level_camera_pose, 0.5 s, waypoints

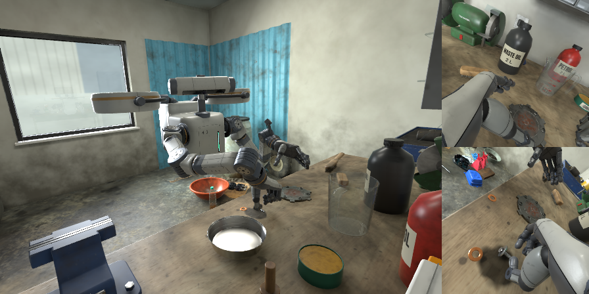R 124 379 669, 2 100 2, 68 -3 73, 7, tips 17 31 106, 18 63 108, 6 43 74, -10 40 66, -22 39 59. L 268 293 858, -19 50 -85, -96 8 26, 96, tips 15 12 123, 21 -106 124, 4 -106 125, -13 -107 122, -28 -104 102. Camera 393, -1 24 97, 100 4 0
R531595417502600502568497573007t500500500i500500500m500500500r500500500l500500500 L567573464481550415404508526096t500500500i500500500m500500500r500500500l500500500

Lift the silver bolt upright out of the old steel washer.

R531600417502600502568497573007r500500501
